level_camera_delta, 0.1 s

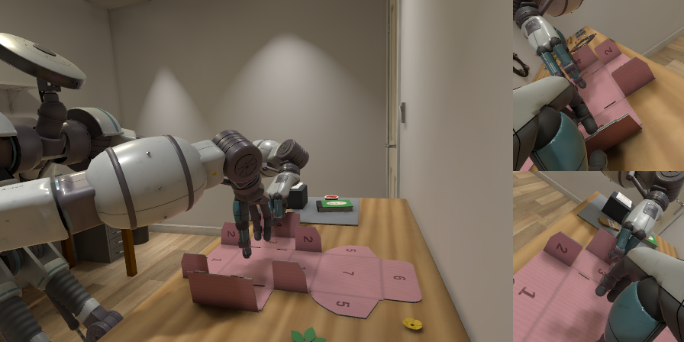R -23 287 733, 1 100 1, 34 -1 94, 77, tips 22 11 153, 30 107 155, 6 109 154. L 43 322 923, -5 99 -16, 33 17 93, 13, tips 24 -34 133, 26 -81 135, 8 -55 93. Base. Camera 351, -1 16 99, 100 6 0

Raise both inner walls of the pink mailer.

R500514500500500500493t500503500i500496500m500495500 L501501502495500502487t501490497i502510496m500501497 B500500500
